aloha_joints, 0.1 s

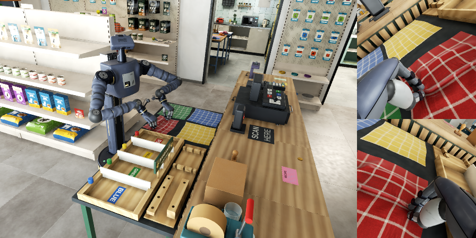R joints 53 44 -78 127 21 -74 83, 465 -82 17, 8 19 -98, 99 6 9, 0, tips 15 29 126, 23 45 124, 5 44 124, -10 40 65, -21 39 59. L joints 59 44 -87 128 18 -79 95, 458 86 16, 11 -18 -98, -99 -5 -11, 0, tips 15 -33 123, 22 -46 124, 7 -47 124, -10 -40 61, -21 -39 55. Torso joints 633. Base. Camera 1464 -1208 929, -50 72 -49, 80 59 5
[1.025, 0.759, -1.511, 2.242, 0.312, -1.383, 1.655, 0.00, 0.015, -0.033, 0.123, 0.022, -0.046, 0.124, 0.007, -0.047, 0.124, -0.010, -0.040, 0.061, -0.021, -0.039, 0.055, 0.921, 0.773, -1.360, 2.211, 0.370, -1.291, 1.442, 0.00, 0.015, 0.029, 0.126, 0.023, 0.045, 0.124, 0.005, 0.044, 0.124, -0.010, 0.040, 0.065, -0.021, 0.039, 0.059, 0.633, 0.000, 0.000, 0.000]

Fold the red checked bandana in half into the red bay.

[1.021, 0.757, -1.516, 2.228, 0.312, -1.375, 1.652, 0.00, 0.017, -0.053, 0.116, 0.020, -0.036, 0.120, 0.005, -0.040, 0.120, -0.010, -0.040, 0.059, -0.021, -0.039, 0.054, 0.909, 0.770, -1.368, 2.191, 0.341, -1.273, 1.446, 0.00, 0.017, 0.056, 0.116, 0.020, 0.037, 0.120, 0.005, 0.037, 0.120, -0.010, 0.040, 0.062, -0.020, 0.040, 0.056, 0.632, 0.000, 0.000, 0.000]
